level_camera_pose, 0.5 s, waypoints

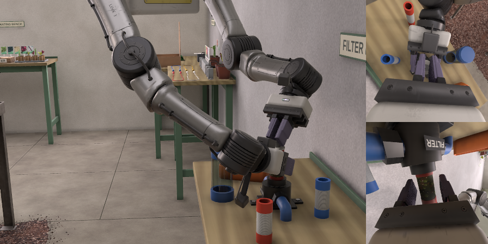R 213 348 1070, 58 39 71, -77 0 63, 52. L 209 282 1065, -44 72 -53, -77 0 64, 12. Camera 445, 0 22 98, 100 2 0
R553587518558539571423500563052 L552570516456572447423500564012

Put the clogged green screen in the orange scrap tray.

R553587517558539571423500563018 L552570516456572447423500564000
